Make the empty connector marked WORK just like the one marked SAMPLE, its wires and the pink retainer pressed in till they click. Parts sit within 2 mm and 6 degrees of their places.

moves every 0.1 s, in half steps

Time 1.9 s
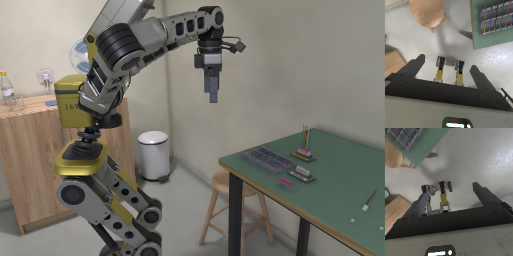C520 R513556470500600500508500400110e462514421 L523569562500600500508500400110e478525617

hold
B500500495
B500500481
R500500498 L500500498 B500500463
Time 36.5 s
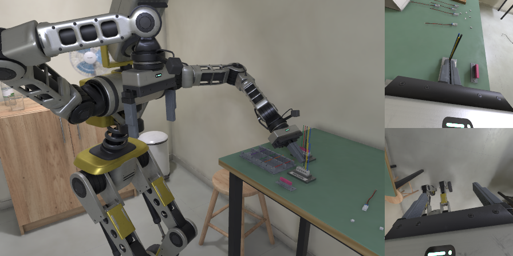C520 R478556407500600500442500418110e407514402 L592617481543559431415500447001e547561583

L500510500
L500520500
L500522500
L500520500
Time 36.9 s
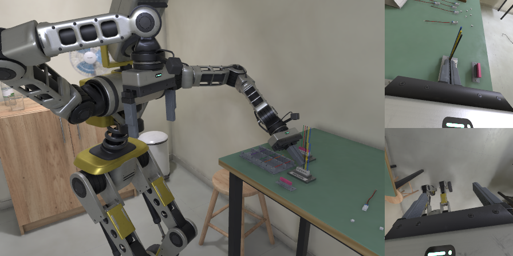C520 R478556407500600500442500418110e407514402 L592620481543558431415500447001e547563583

L500522502
L500526502
hold
hold
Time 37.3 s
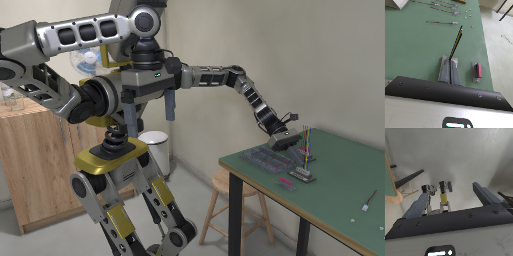C520 R478556407500600500442500418110e407514402 L592620481543557430415500448001e547564583

L500514502
L500506502504500504515
L500504500
L500496498502500502500
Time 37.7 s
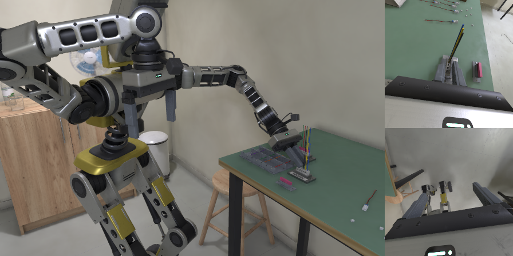C520 R478556407500600500442500418110e407514402 L592621481542559431415500448016e547563583

L498498500
L498498502
L490490517501496506500
L481480530503490512500
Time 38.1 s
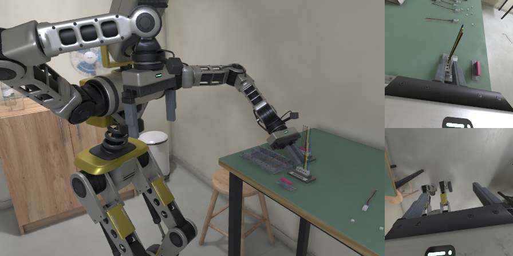C520 R478556407500600500442500418110e407514402 L591619484542561432416497445016e547562584

L480484526506484520500
L483496514507480528500
L487502507507480529500
L488504505507480529500
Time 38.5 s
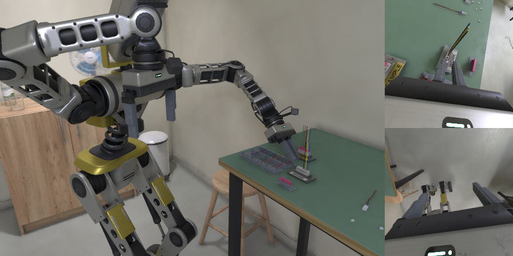C520 R478556407500600500442500418110e407514402 L587618487538571441427485434016e546559586

L490504505509478529500
L490504505509478531500
L490502505507478531500
L490504505507478529500e508488483
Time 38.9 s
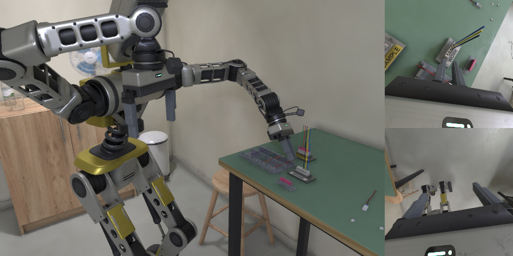C520 R478556407500600500442500418110e407514402 L585619488529582451444473422016e548557582

Re500498500 L488504505509478529500e508486479
L490504505509478529500
L490504505507478529500
L490502505507478529500
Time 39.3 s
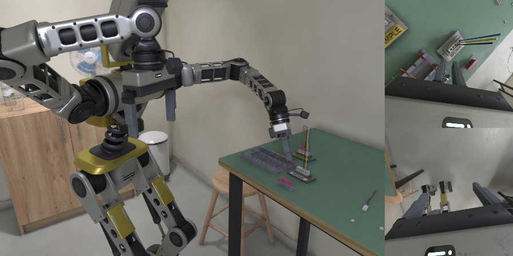C520 R478556407500600500442500418110e407514402 L583620489517590460465467412016e549555578

L490502505509478529500
L490504505509478529500
L490504505507478529500
L490504505507478529500
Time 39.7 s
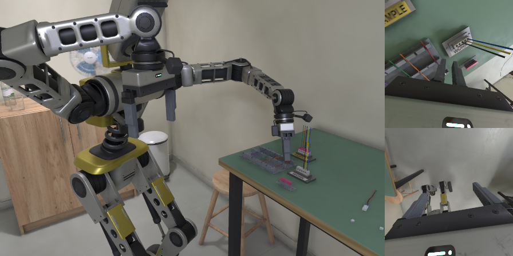C520 R478556407500600500442500418110e407514402 L581620490502594467488467406016e551555574

L490502505507480529500
L490504505507480529500
L490504505507478531500
L490502505509478531500
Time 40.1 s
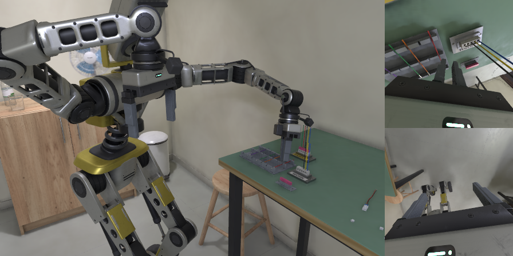C520 R478556407500600500442500418110e407514402 L578621491485594470511472405016e552556570

L492502505509478529500
L490504503507478529500
L490504505507478529500
L492502505507478529500
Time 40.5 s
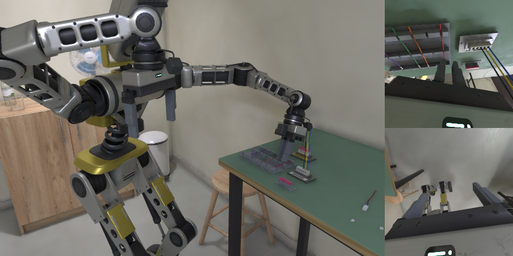C520 R478556407500600500442500418110e407514402 L576622492468590471532482407016e552558566

L492502505507478529500
L492504505507478529500
L492504503507480528500
L494504503506482526500
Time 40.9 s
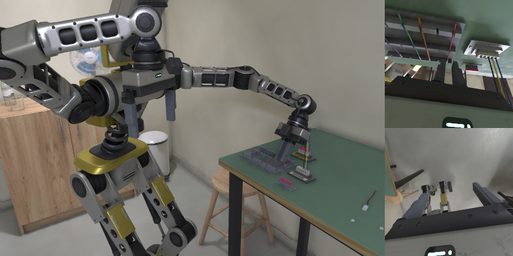C520 R478556407500600500442500418110e407514402 L575622493454583469549495413016e553561563

L496502502505488516500
L498500502503496508500
L498500500
L500500500500498500500
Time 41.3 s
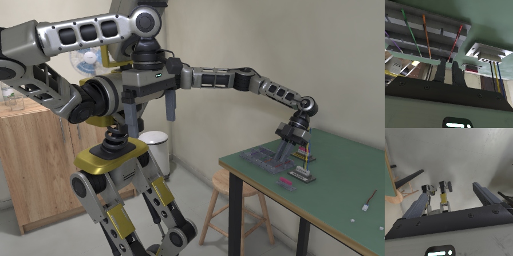C520 R478556407500600500442500418110e407514402 L574622493450581469552500415016e553563561

L500500500500498500500
hold
hold
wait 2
L500512500
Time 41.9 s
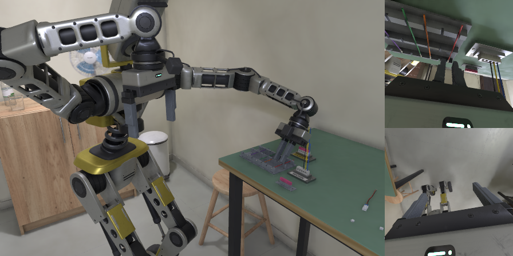C520 R478556407500600500442500418110e407514402 L574623493450581469553500415016e553563561

L500522500
L500522500
L500516500e503500492
hold
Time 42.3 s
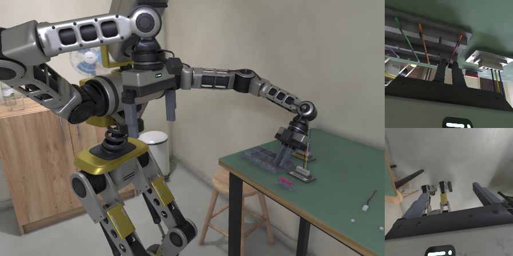C520 R478556407500600500442500418110e407514402 L574627493450581469553500415016e553564560

hold
L500500500
L500500500500502500484
hold
hold
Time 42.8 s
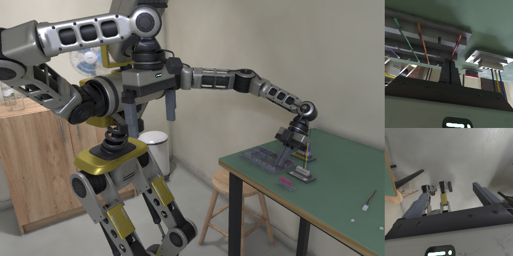C520 R478556407500600500442500418110e407514402 L574627493450581469552500415001e553564560

hold
hold
hold
L500482500499506490500
L502464500496512482500
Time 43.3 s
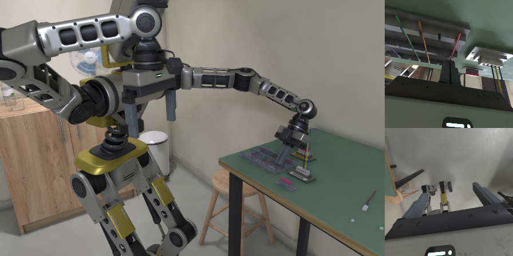C520 R478556407500600500442500418110e407514402 L574624493453583470549497413001e553563561

L504466498494516476500
L508480495493520472500
L510488495493522471500
L510492495491522471500
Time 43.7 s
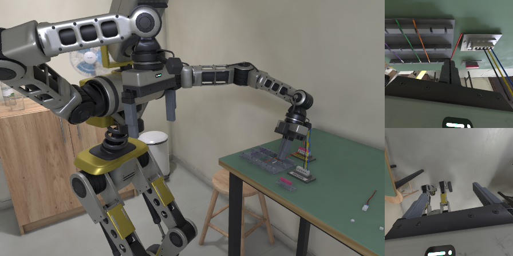C520 R478556407500600500442500418110e407514402 L576620492467590472534484407001e553558565

L510494495491522471500
L510494495493522471500
L510494495493522471500
L510494495493522471500
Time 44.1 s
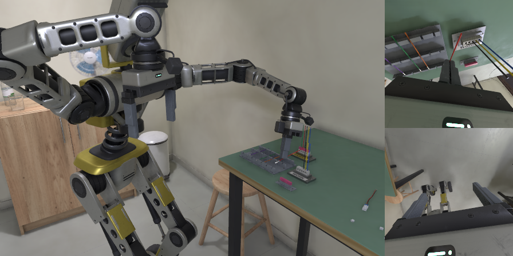C520 R478556407500600500442500418110e407514402 L578619491483594471513473405001e552556568

L510494495493522471500
L510494495491522471500
L510494495491520471500
L510492495493522471500
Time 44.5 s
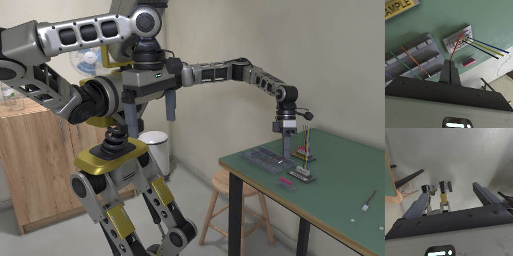C520 R478556407500600500442500418110e407514402 L580617490500594467490467406001e551555572

L512492495493522471500
L512494495493522471500
L510496495493522471500
L510494495491520471500e494492519
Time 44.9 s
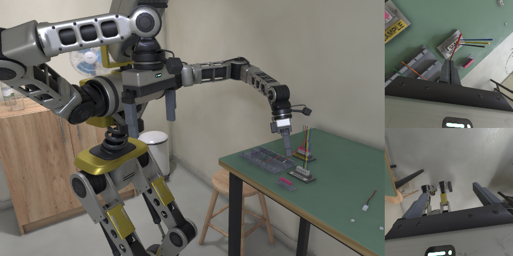C520 R478556407500600500442500418110e407514402 L582616489515591461467468411001e550554576

L512494495491520471500e494492519
L512492495493522471500e494500519
L509494493493522471500
L511494493491522471500
